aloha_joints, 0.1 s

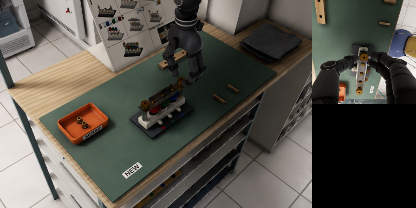R joints 126 24 -126 109 -61 27 -7, 718 -96 139, -5 0 -100, -100 3 5, 28, tips 0 -26 177, 15 25 178, -15 25 178. Torso joints 605. Base. Camera 298 534 785, 44 -54 -72, -75 -66 4
[2.206, 0.412, -2.206, 1.899, -1.066, 0.479, -0.130, 0.19, 0.000, -0.026, 0.177, 0.015, 0.025, 0.178, -0.015, 0.025, 0.178, 0.605, 0.000, 0.000, 0.000]

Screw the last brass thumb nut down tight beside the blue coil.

[2.241, 0.376, -2.260, 1.901, -1.021, 0.495, -0.556, 0.19, 0.000, -0.026, 0.176, 0.015, 0.025, 0.178, -0.015, 0.025, 0.178, 0.606, 0.000, 0.000, 0.000]
